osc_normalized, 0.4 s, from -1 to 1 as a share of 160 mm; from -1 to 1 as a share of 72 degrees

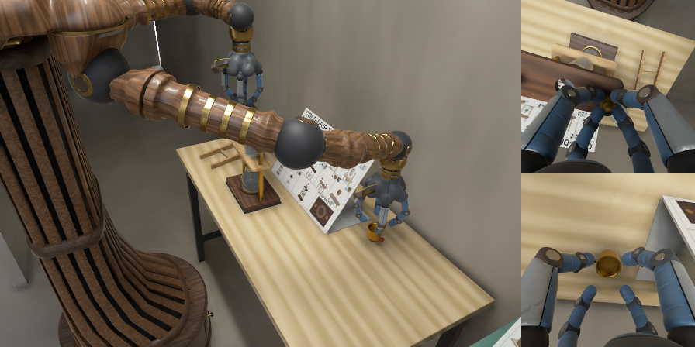R 806 -409 809, 0 1 -100, 59 81 1, 68, tips 0 -44 179, 44 0 179, 0 43 179, -43 0 179. L 524 61 1075, 0 0 -100, -88 47 0, 20, tips 0 19 178, 20 -1 178, -1 -20 178, -20 0 178. Base. Camera 91 -1104 1642, 32 75 -58, 92 -39 0

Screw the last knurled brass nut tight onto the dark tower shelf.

[0.000, 0.000, 0.000, 0.000, 0.000, 0.000, 0.31, 0.000, 0.000, 0.000, 0.000, 0.000, 0.000, 0.000, 0.000, 0.000, 0.000, 0.000, 0.000, -0.005, 0.000, -0.001, -0.004, 0.005, -0.583, 0.95, 0.000, 0.000, 0.000, 0.000, 0.000, 0.000, 0.000, 0.000, 0.000, 0.000, 0.000, 0.000, 0.000, 0.000, 0.000]
